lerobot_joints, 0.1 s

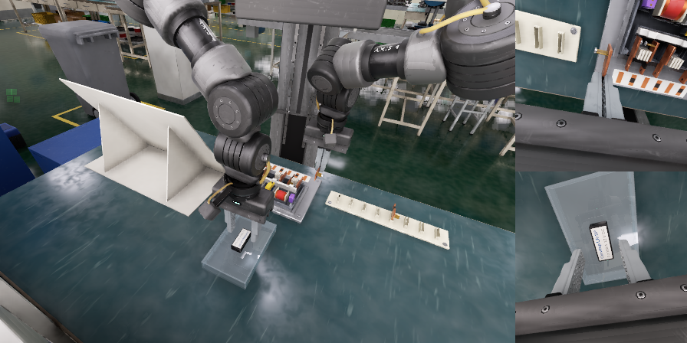R joints 77 -6 -126 65 -54 2 -6, 515 -22 65, 0 0 -100, -15 -99 0, 46. L joints 69 7 -123 124 -72 -37 16, 260 115 88, 0 0 -100, -19 -98 0, 2. Torso joints 921. Base. Camera 837 92 502, -75 -20 -62, -28 96 3
{"right_j1.pos": 77.3, "right_j2.pos": -6.4, "right_j3.pos": -125.8, "right_j4.pos": 64.5, "right_j5.pos": -53.9, "right_j6.pos": 2.0, "right_j7.pos": -5.6, "right_grip.pos": 42, "left_j1.pos": 69.0, "left_j2.pos": 7.0, "left_j3.pos": -122.6, "left_j4.pos": 124.1, "left_j5.pos": -72.2, "left_j6.pos": -36.5, "left_j7.pos": 16.3, "left_grip.pos": 2, "t1.pos": 921.1, "forward.pos": 0.0, "left.pos": 0.0, "turn_left.pos": 0.0}

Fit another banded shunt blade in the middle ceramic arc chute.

{"right_j1.pos": 77.4, "right_j2.pos": -6.4, "right_j3.pos": -125.7, "right_j4.pos": 64.8, "right_j5.pos": -54.0, "right_j6.pos": 1.9, "right_j7.pos": -5.4, "right_grip.pos": 42, "left_j1.pos": 70.2, "left_j2.pos": -3.2, "left_j3.pos": -123.3, "left_j4.pos": 119.1, "left_j5.pos": -71.2, "left_j6.pos": -32.6, "left_j7.pos": 21.6, "left_grip.pos": 0, "t1.pos": 920.0, "forward.pos": 0.1, "left.pos": 0.0, "turn_left.pos": 0.0}
